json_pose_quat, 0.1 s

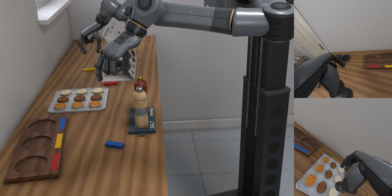R 598 -330 1107, -1 -1 -100, 96 -28 0, 45, tips 17 16 123, 26 77 125, 6 78 125, -13 40 67. L 600 337 1221, 7 -19 -98, -91 -42 1, 46, tips 17 -4 124, 27 -88 125, 6 -44 75, -13 -40 66. Base. Camera 751 1391 1610, -21 -89 -41, -97 25 -6
{"right": {"position": [0.598, -0.330, 1.107], "rotation": [0.002, 0.801, 0.599, -0.005], "gripper": 0.045, "thumb": [0.017, 0.016, 0.123], "index": [0.026, 0.077, 0.125], "middle": [0.006, 0.078, 0.125], "ring": [-0.013, 0.040, 0.067]}, "left": {"position": [0.600, 0.337, 1.221], "rotation": [0.062, 0.838, -0.536, 0.083], "gripper": 0.046, "thumb": [0.017, -0.004, 0.124], "index": [0.027, -0.088, 0.125], "middle": [0.006, -0.044, 0.075], "ring": [-0.013, -0.040, 0.066]}, "base": [0.000, 0.000, 0.000]}

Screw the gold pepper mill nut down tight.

{"done": true}
